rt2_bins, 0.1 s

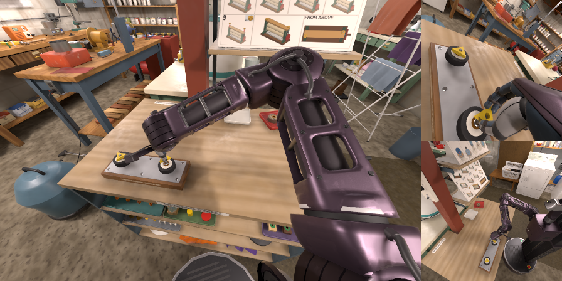R 454 49 903, 0 0 -100, 97 25 0, 19, tips 13 25 104, 20 55 105, 5 56 105, -8 36 47, -18 35 43. Base. Head -15 44. Camera 130 -23 1265, 69 -19 -70, -27 -96 0

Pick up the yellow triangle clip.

0 127 128 127 128 128 128 243 128 128 128 128 128 128 128 128 128 128 128 128 128 128 128 128 128 128 128 128
